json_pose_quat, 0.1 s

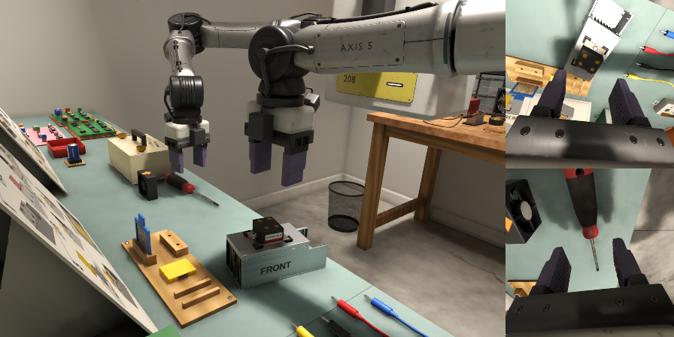R 440 -245 80, 0 0 -100, -99 -17 0, 56. L 472 112 178, 0 0 -100, -10 100 0, 57. Camera 826 508 368, -58 -74 -34, -80 60 3
{"right": {"position": [0.440, -0.245, 0.080], "rotation": [0.002, -0.764, 0.646, 0.001], "gripper": 0.056}, "left": {"position": [0.472, 0.112, 0.178], "rotation": [0.000, 0.048, -0.999, 0.002], "gripper": 0.057}}

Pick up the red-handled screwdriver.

{"left": {"position": [0.484, 0.107, 0.211], "rotation": [0.000, 0.131, -0.991, 0.002], "gripper": 0.060}}
